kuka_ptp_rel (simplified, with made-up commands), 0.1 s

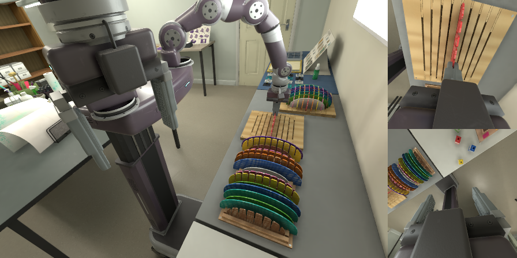R joints 36 -3 9 120 0 54 -10, 289 -351 477, 0 0 -100, -43 -90 0, 94. L joints 24 65 21 71 -1 23 63, 466 373 105, 0 1 -100, 100 -6 0, 2. Torso joints 944. Base. Camera 451 -490 613, -39 72 -58, 91 39 -13

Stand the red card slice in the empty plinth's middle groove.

R: PTP_REL {A1 -0.02, A2 -0.05, A3 -0.01, A4 0.03, A5 -0.01, A6 0.02, A7 0.03}
L: PTP_REL {A1 0.02, A2 -0.02, A3 0.01, A4 0.00, A5 0.03, A6 0.00, A7 -0.05}
L: GRIP(0.3)
